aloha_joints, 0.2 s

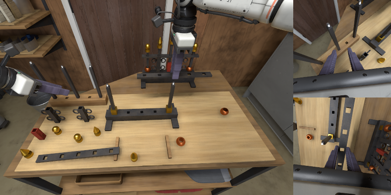R joints 107 16 -108 57 -69 88 -51, 590 -140 209, 0 0 -100, 100 -2 0, 26. L joints 87 72 -92 99 -85 47 -10, 574 320 155, 53 -36 -77, -57 -82 0, 39. Torso joints 360. Base. Head -3 46. Camera 151 -4 530, 69 -4 -72, -5 -100 0
[1.522, 1.264, -1.604, 1.735, -1.489, 0.812, -0.180, 0.31, 1.871, 0.285, -1.880, 1.000, -1.212, 1.544, -0.886, 0.20, 0.360, 0.000, 0.000, 0.000, -0.053, 0.801]

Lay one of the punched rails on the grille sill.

[1.580, 1.298, -1.659, 1.769, -1.713, 0.810, 0.193, 0.31, 1.914, 0.221, -1.852, 1.037, -1.182, 1.572, -0.789, 0.00, 0.361, 0.000, 0.000, 0.000, -0.050, 0.801]
